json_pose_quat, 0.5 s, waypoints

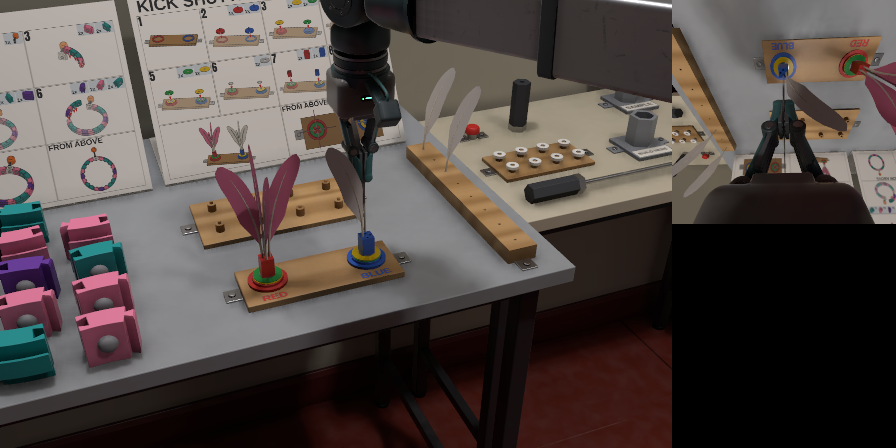R 711 309 135, 4 0 -100, -1 100 0, 0. Base. Camera -84 603 585, 81 -26 -53, -33 -94 -3
{"arm": {"position": [0.711, 0.309, 0.135], "rotation": [0.019, -0.004, 1.000, 0.000], "gripper": 0.000}, "base": [0.000, 0.000, 0.000]}

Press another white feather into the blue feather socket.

{"arm": {"position": [0.711, 0.309, 0.116], "rotation": [0.019, -0.008, 1.000, 0.000]}}
